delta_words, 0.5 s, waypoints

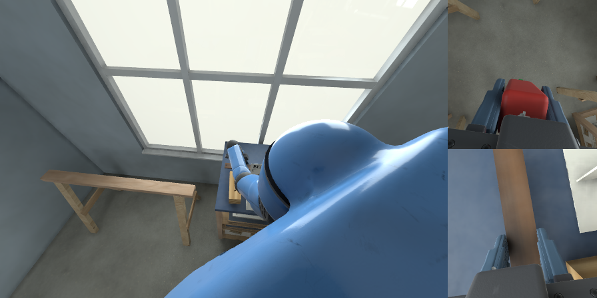R 158 854 600, 47 88 -4, -9 1 -100, 39. L -774 594 -58, -30 93 19, 54 0 84, 46. Base. Head -43 48. Camera 1759, 0 75 66, 100 0 0

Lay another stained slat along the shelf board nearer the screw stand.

R left 92 up 93 away 67 tipaway 7 ccw 16 tipleft 1 close 10 L up 1 close 10 B500500500
